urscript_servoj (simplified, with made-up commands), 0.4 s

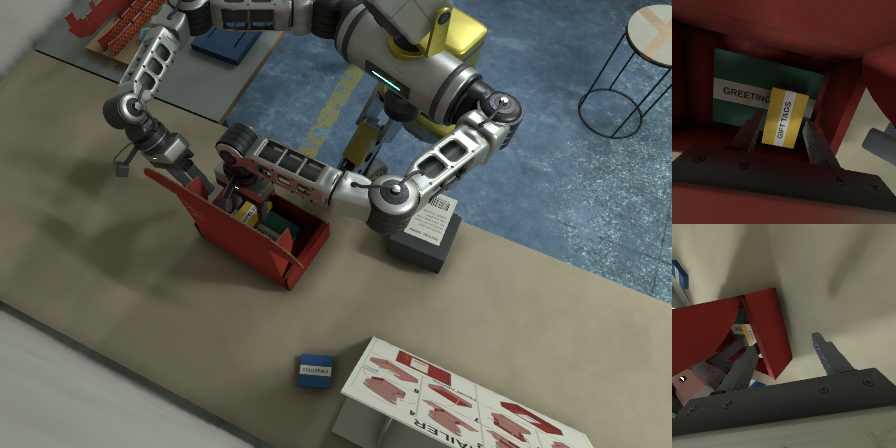R joints 100 44 -97 74 -50 80 -163, 513 -174 74, -10 56 -82, 15 -81 -57, 76. L joints 97 0 -87 73 -91 94 -97, 469 -63 53, 10 2 -99, 18 -98 0, 56. Torso joints 226. Base. Camera 696 412 990, -31 -30 -90, -68 73 -1
right: servoj([1.7448, 0.7724, -1.7007, 1.2965, -0.8739, 1.4041, -2.8474])
right: rq_move(79)
left: servoj([1.6864, -0.0021, -1.5209, 1.2693, -1.5813, 1.6394, -1.6899])
left: rq_move(125)
set_torso([0.226])
set_base([0.000, 0.000, 0.0000])

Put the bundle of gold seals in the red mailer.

right: servoj([1.7451, 0.7715, -1.7009, 1.2961, -0.8741, 1.4042, -2.8469])
left: servoj([1.7726, 0.1646, -1.4397, 1.4840, -1.4910, 1.7439, -1.6309])
set_base([0.000, 0.000, 0.0001])
